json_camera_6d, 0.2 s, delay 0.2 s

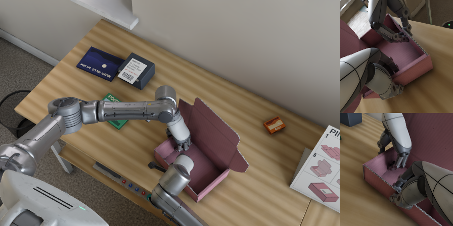R 14 215 1348, -26 44 86, 57 -65 50, 0, tips 17 39 134, 24 53 134, 7 51 132, -11 48 129. L 15 116 1425, -14 38 92, -65 -73 21, 25, tips 16 -34 133, 25 -74 135, 6 -75 134, -12 -74 131. Base. Camera 1323, 3 -50 -87
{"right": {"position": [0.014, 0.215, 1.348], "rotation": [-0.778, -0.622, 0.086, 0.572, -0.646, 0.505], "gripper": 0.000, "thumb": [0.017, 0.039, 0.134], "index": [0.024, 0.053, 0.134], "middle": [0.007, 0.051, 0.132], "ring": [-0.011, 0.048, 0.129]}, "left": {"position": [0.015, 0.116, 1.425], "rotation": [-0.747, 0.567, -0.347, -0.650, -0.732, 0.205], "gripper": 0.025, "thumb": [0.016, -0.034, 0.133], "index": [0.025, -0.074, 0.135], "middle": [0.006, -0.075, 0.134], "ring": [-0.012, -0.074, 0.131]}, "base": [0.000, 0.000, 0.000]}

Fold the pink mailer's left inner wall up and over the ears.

{"right": {"position": [0.012, 0.221, 1.357], "rotation": [-0.783, -0.615, 0.091, 0.567, -0.646, 0.511], "gripper": 0.001, "thumb": [0.023, 0.083, 0.111], "index": [0.019, 0.032, 0.123], "middle": [0.006, 0.044, 0.129], "ring": [-0.011, 0.049, 0.129]}, "left": {"position": [0.014, 0.113, 1.425], "rotation": [-0.747, 0.564, -0.352, -0.661, -0.687, 0.301], "gripper": 0.006, "thumb": [0.016, -0.060, 0.124], "index": [0.024, -0.059, 0.131], "middle": [0.006, -0.068, 0.132], "ring": [-0.012, -0.071, 0.130]}, "base": [0.000, 0.000, 0.000]}
